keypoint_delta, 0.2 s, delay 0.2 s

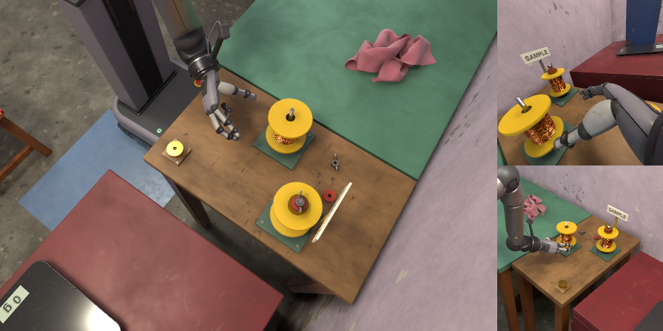R -5 603 344, 83 46 -31, -36 2 -93, 81, tips 12 -11 103, 20 89 104, 5 89 105, -9 34 55. Base. Camera 703, 1 93 36, 100 -1 0

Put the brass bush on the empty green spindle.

R438478490466557480432559497t500500500i500500500m500500500r500500500 B500500500
